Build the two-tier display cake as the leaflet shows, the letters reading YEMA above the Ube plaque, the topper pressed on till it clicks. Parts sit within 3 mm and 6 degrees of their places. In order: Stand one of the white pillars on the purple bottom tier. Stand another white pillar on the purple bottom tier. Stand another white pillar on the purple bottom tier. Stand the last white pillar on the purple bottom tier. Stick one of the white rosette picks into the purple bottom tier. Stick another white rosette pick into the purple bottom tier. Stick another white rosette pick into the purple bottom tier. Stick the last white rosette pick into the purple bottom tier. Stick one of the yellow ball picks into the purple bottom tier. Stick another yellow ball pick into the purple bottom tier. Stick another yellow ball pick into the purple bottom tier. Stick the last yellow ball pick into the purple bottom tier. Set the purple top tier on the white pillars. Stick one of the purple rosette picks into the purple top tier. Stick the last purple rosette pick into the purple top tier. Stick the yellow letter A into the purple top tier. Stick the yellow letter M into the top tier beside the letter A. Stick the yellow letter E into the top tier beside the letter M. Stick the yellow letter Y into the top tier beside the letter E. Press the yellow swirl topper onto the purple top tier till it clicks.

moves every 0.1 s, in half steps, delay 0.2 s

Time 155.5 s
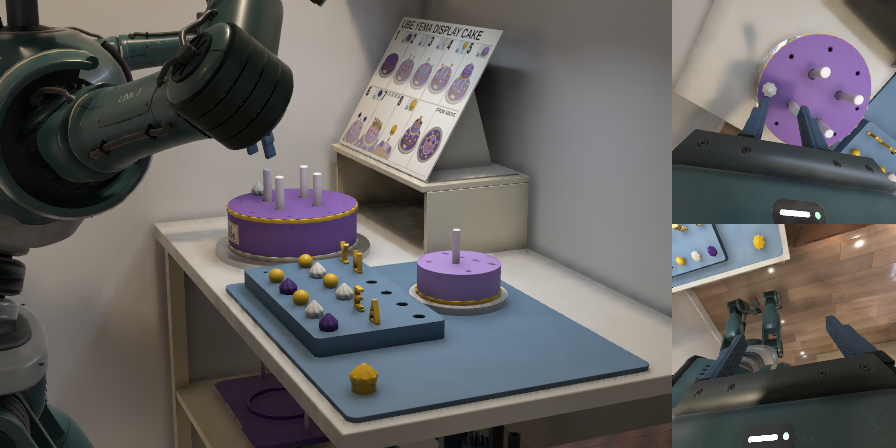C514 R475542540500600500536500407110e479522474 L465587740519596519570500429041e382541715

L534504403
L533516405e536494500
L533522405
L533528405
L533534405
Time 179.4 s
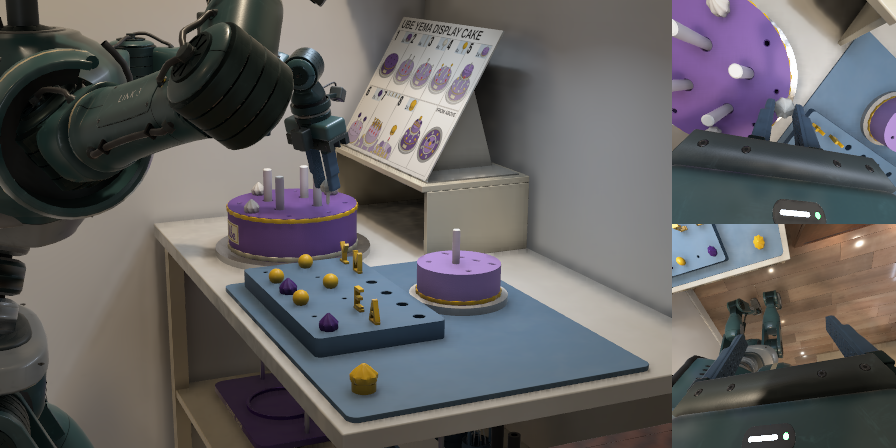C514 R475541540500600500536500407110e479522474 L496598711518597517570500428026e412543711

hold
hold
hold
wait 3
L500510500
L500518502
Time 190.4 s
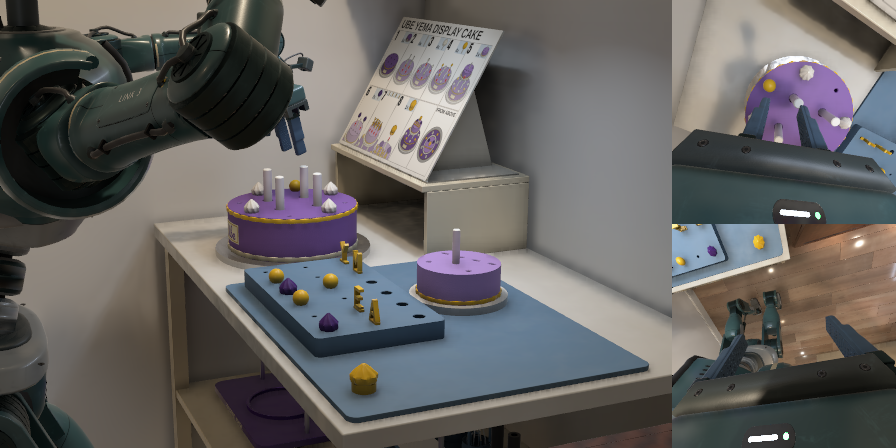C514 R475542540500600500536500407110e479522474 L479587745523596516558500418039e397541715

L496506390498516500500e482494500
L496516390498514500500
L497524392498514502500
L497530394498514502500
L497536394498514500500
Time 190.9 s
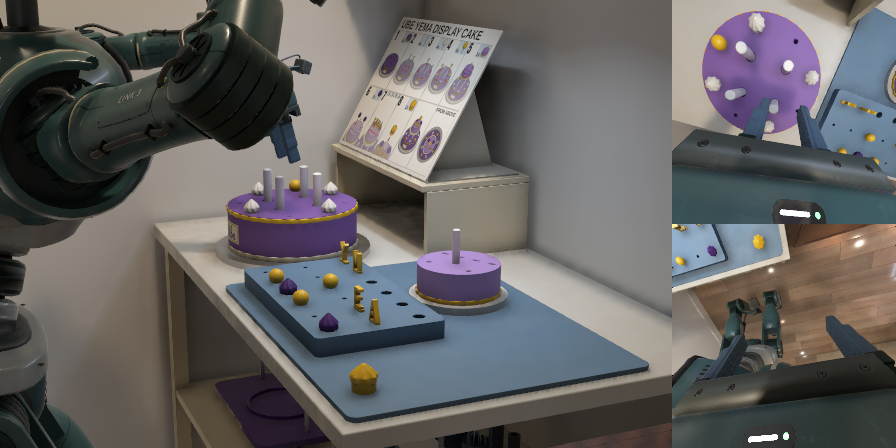C514 R475542540500600500536500407110e479522474 L478587716524596513547500412039e391540715

L497538394498514500500
L497540396498514500500
L497544398498514500500e538506497
L498546402498514502500
L498548400498514500500
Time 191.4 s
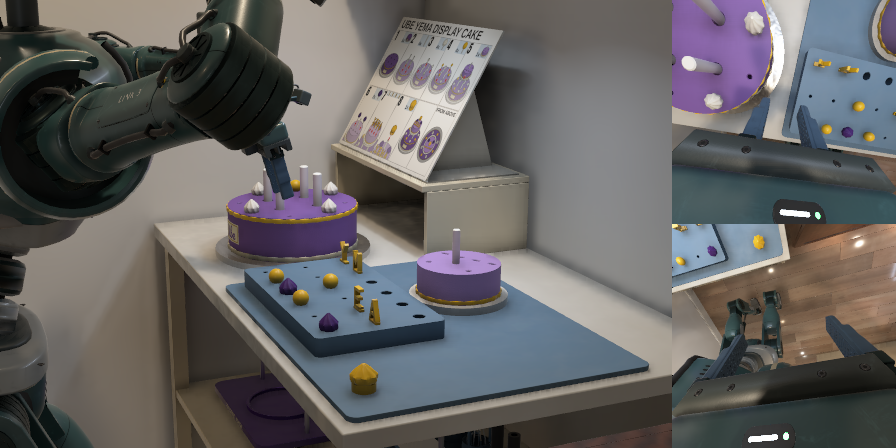C514 R475542540500600500536500407110e479522474 L477597687525596509535500406039e395543715

L498550402500514500500
L497550410500512500500
L497548424498510500500
L498540448498506500500
L498528470500504500500e525506491
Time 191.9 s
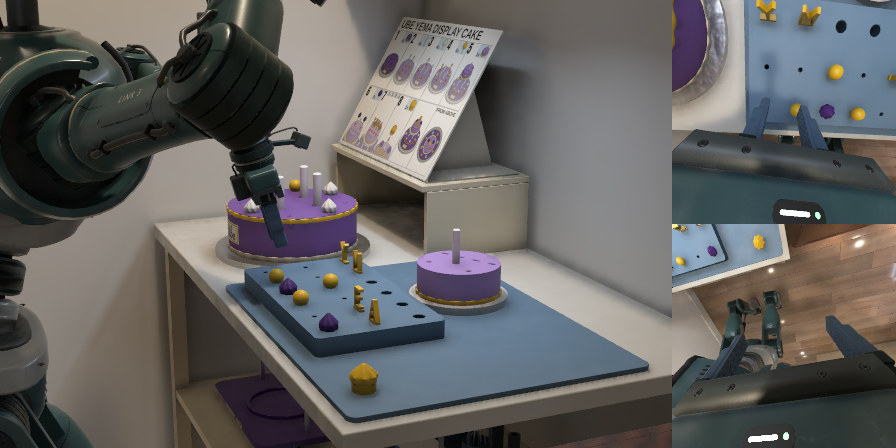C514 R475542540500600500536500407110e479522474 L476610661525597506523500403039e410548712

L501512488e512498497
hold
L500500500
hold
hold
hold
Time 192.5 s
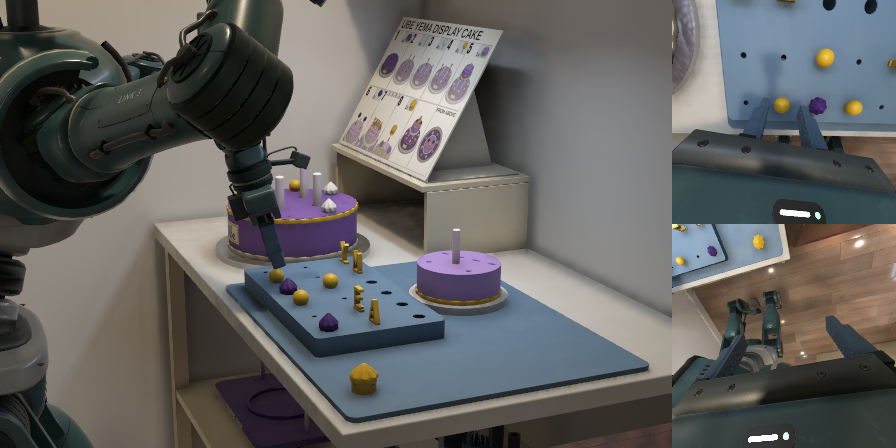C514 R475542540500600500536500407110e479522474 L476615655525597505521500402039e416550710

hold
L498514502
L498528502500502500500
L498532502
L498528500500500500461
L500518500500500500500
hold
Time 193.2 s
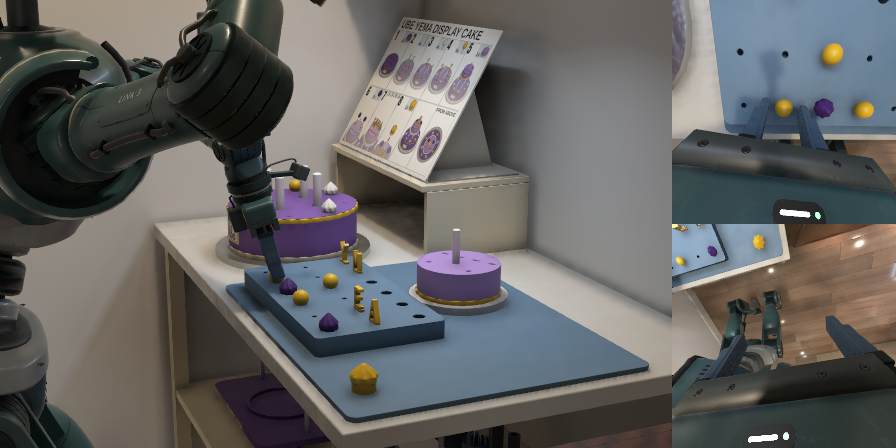C514 R475542540500600500536500407110e479522474 L475621656525597505520500402039e415552710

hold
L500500500
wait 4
L500492500
L500482500
L500470500
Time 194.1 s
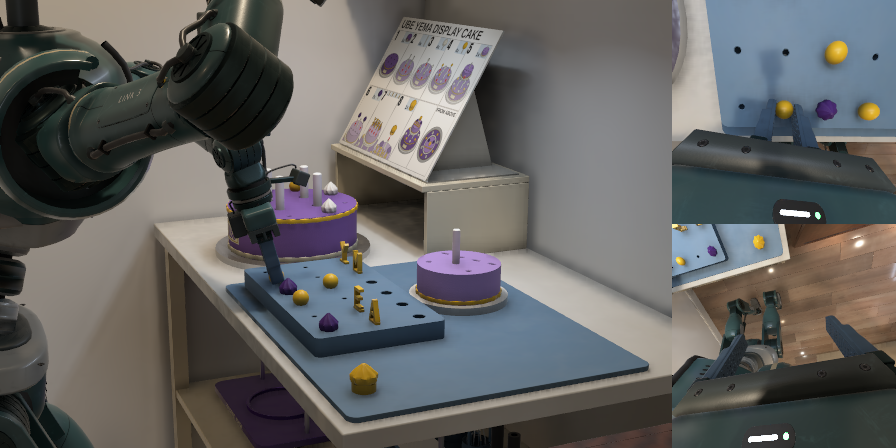C514 R475542540500600500536500407110e479522474 L475622655525597505520500402023e415554709

L499460504
L493456527500494500500
L486454552500490500500
L479454573500486500500
L476454586500484500500
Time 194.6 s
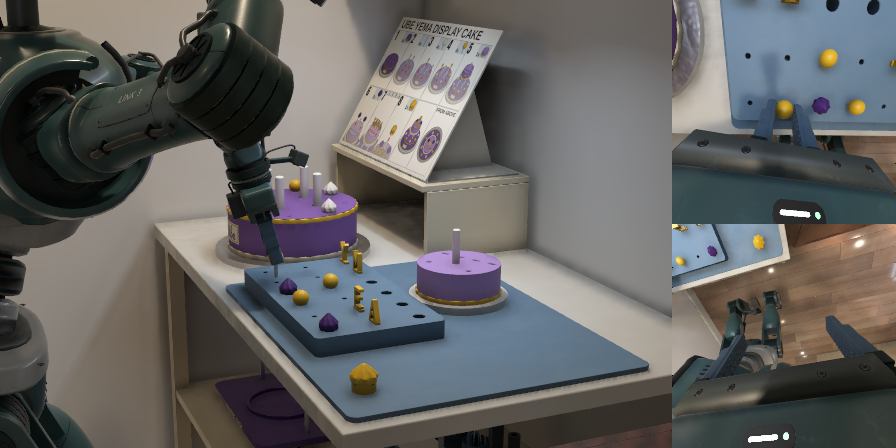C514 R475542540500600500536500407110e479522474 L475614658526597505522500402023e413550711

L475454592500482500500
L475456594500482502500e426478507
L475458594500482502500e432482504
L473462594500482500500e435488498
L474466596500482500500e441494493
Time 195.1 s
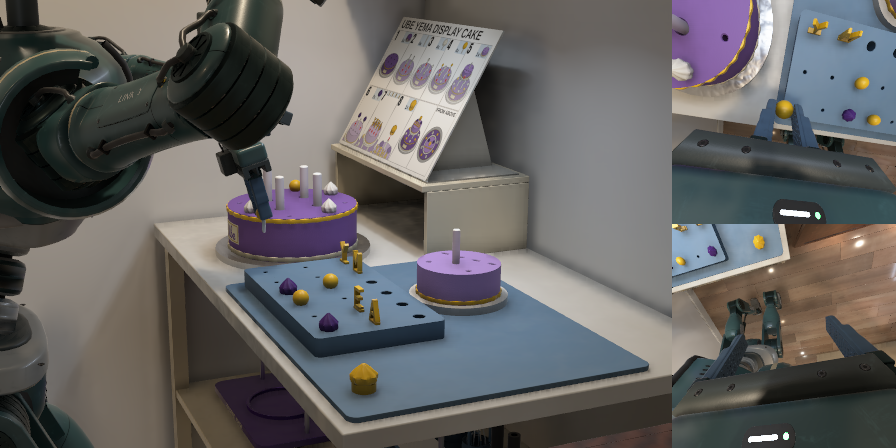C514 R475541540500600500536500407110e479522474 L469601681524597509536499407023e392544715

L474468596500482500500e451494494
L474474596500480502500
L474478598502480502500
L472488600502480500500
L472502598500482500500
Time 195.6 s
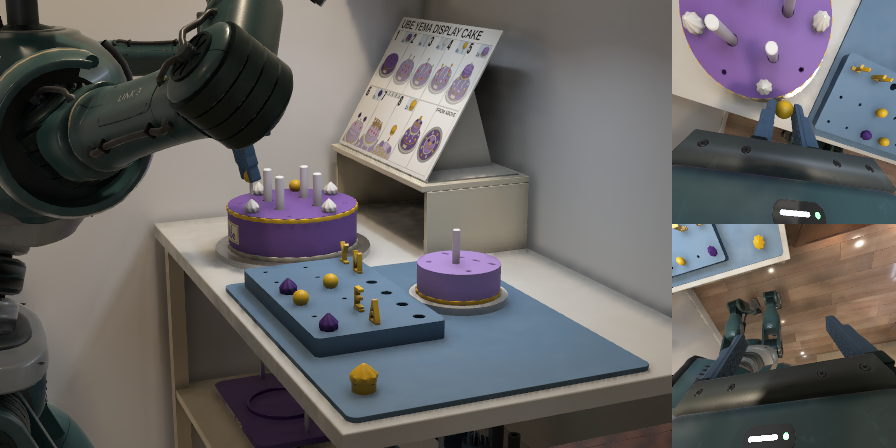C514 R475541540500600500536500407110e479522474 L462592707522597512552499414023e376542714

L478524579500484500500
L483542561502488500500
L490542535502494500500
L494532515
L498516502
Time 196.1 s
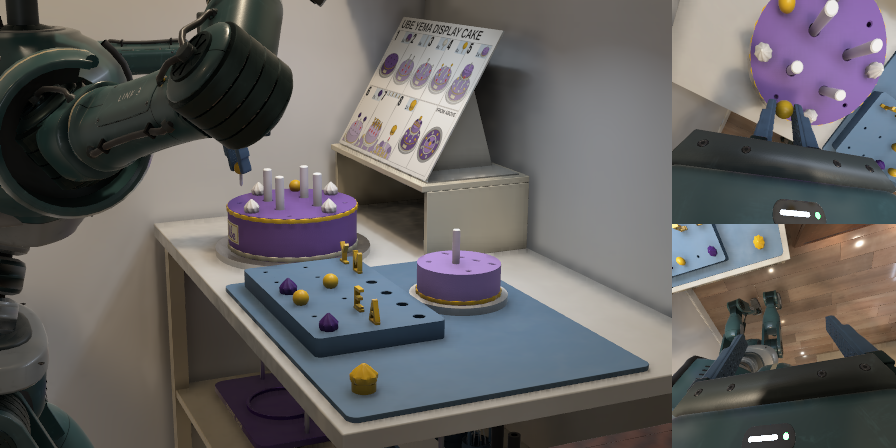C514 R475542540500600500536500407110e479522473 L455595731520597516564499423023e370542713

hold
hold
hold
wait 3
L500506498502498500500
L498514498
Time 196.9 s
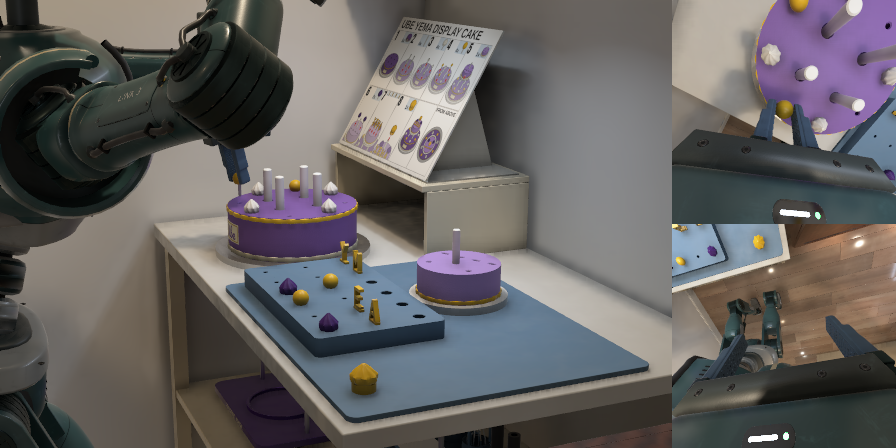C514 R475542540500600500536500407110e479522474 L455599732520597516565499424023e370543713

L498518498
L500520500
L500526500
L500530500
L500526500
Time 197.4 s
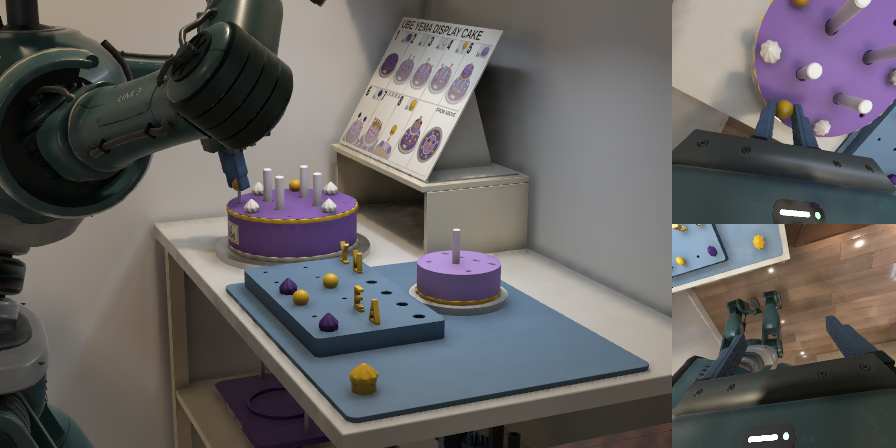C514 R475542540500600500536500407110e479522474 L455603732520596517566500425023e370543713

L500516500
L500508500
hold
hold
L500500500500500498516
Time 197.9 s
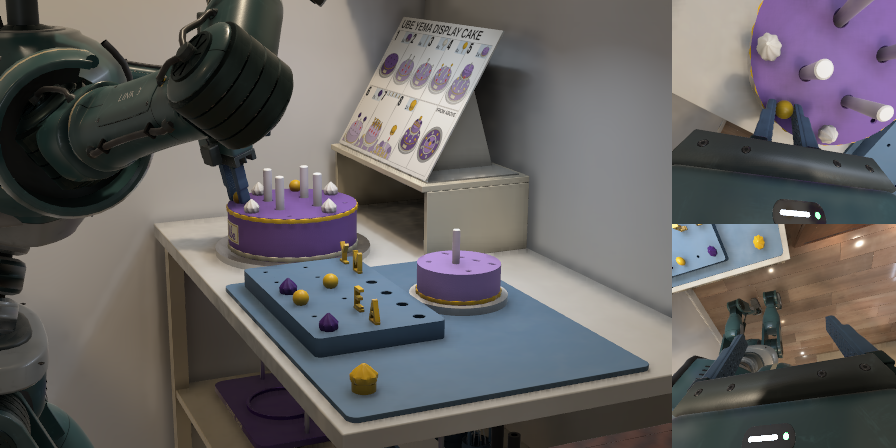C514 R475542540500600500536500407110e479522474 L455608732520596517566500425023e371544713

hold
hold
hold
hold
hold
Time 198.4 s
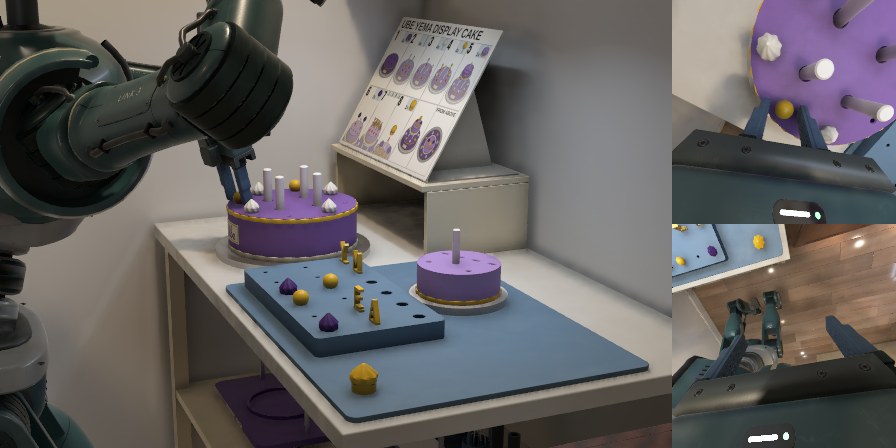C514 R475542540500600500536500407110e479522474 L455608732521596517566499425039e370544713

L500484500
L501468496500502500500
L511456478500506500500
L521454459500508502500
L534466435500512502500
L544482418500518500500
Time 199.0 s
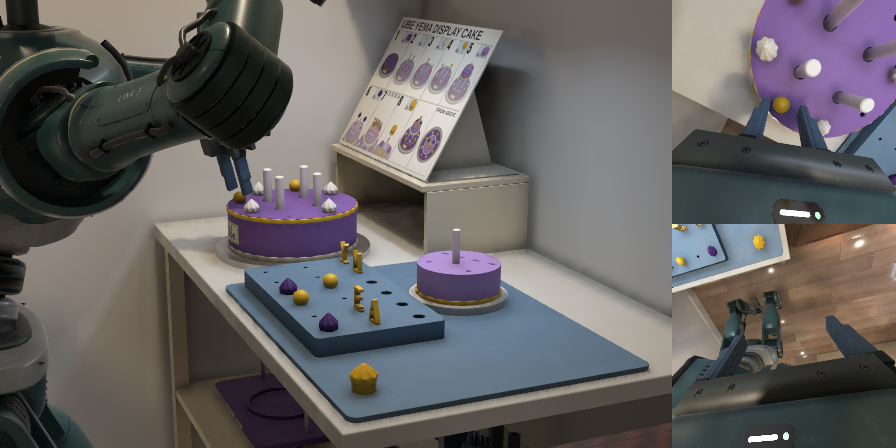C514 R475542540500600500536500407110e479522474 L455602730521596517564499423039e370543713

Re500500502 L549492409500520500500e547494508
L549500407500520500500
L547504411500518500500
L545510410498518500500
L545514410498520500500
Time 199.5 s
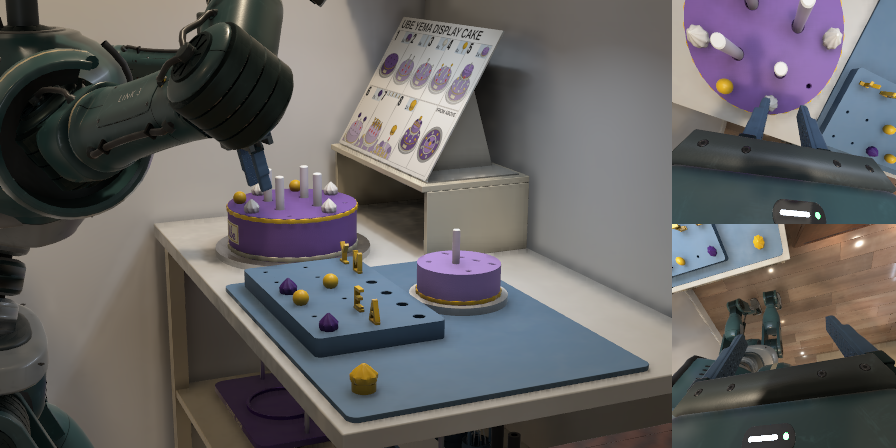C514 R475542540500600500536500407110e479522474 L467597708523596514551500414039e381542715

L549516407500520500500
L547518409500518500500e580502492
L545520410498520500500e577498488
L547520409500520498500
L547524411500518498500
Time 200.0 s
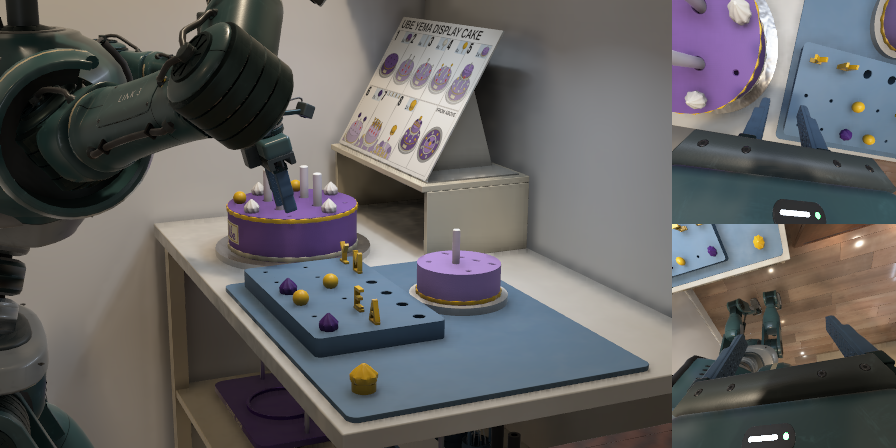C514 R475541540500600500536500407110e479522474 L480601683524597509535500406039e401544714

L545528410498518500500
L543530412498518500500
L539534423500518500500
L533536438500514500500
L521530457500508500500
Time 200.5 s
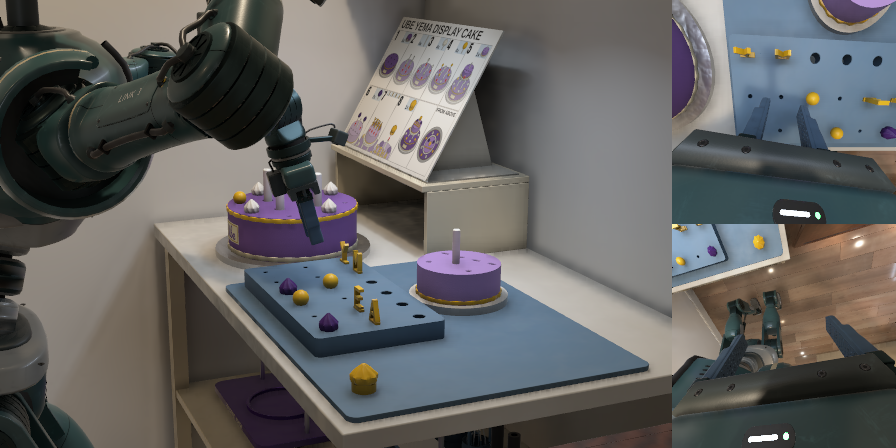C514 R475542540500600500536500407110e479522474 L492608659525597504518499402039e424547707

L511522476500504498500e519506488
L503512492
hold
L500500500
hold
